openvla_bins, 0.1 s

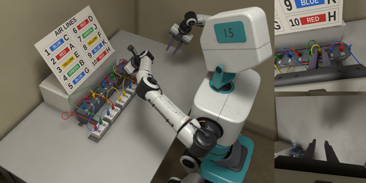R 205 -249 1650, -30 53 79, 82 57 -7, 36. L -117 -119 1592, -64 21 74, 49 -63 60, 14. Base. Camera 1173, 1 -69 -72

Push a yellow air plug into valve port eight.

128 128 128 128 128 128 72 128 128 127 127 128 128 57 128 128 128
